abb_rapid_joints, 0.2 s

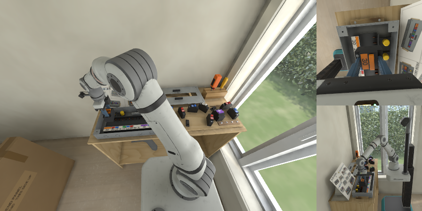R joints -48 33 90 0 58 139, 443 432 157, -1 -1 -100, 100 0 -1, 46. Torso joints 545. Base. Head -5 49. Camera 2 144 694, 65 -6 -76, -9 -100 0
MoveAbsJ [-48.5,33.0,90.1,-0.2,57.9,138.6], vmax, fine, tool0;
g_MoveTo 45.6;
Set_torso [545.5];
Set_base [0.0,0.0,0.0];
Set_head [-4.9,49.0];

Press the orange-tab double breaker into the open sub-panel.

MoveAbsJ [-50.0,37.6,87.0,0.0,56.0,140.1], vmax, fine, tool0;
g_MoveTo 32.9;
Set_base [0.1,0.0,0.0];
